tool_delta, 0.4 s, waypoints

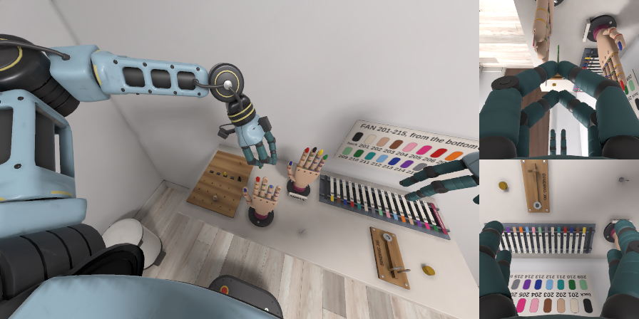R 430 300 160, 0 100 0, -94 0 33, 112, tips 19 -66 131, 19 66 131, -19 66 131, -19 -66 131. L 74 326 287, 47 87 -16, 34 -1 94, 0, tips 19 5 130, 19 -8 131, -19 -6 130, -19 5 130. Base. Camera 617, 0 75 66, 100 0 0

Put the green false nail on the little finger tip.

R500499500500500500500 L451470546500499500500t500490495i500516492m500514493r500487493 B500500500
